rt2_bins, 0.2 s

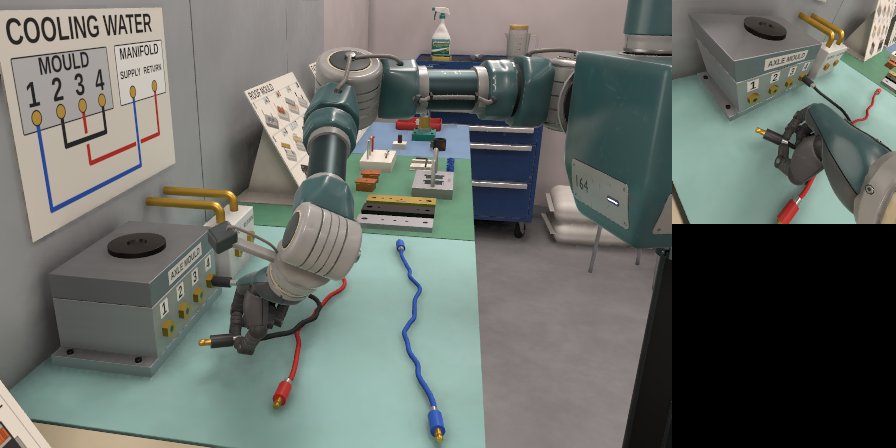R 573 18 33, 34 7 -94, 19 -98 -1, 0, tips 18 38 105, 19 58 107, 6 45 63, -10 43 56, -22 42 51. Base. Camera 532 715 456, -12 -93 -34, -99 12 0

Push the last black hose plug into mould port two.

0 132 107 127 127 130 86 255 128 128 128 128 128 128 128 128 128 128 128 128 128 128 128 128 128 128
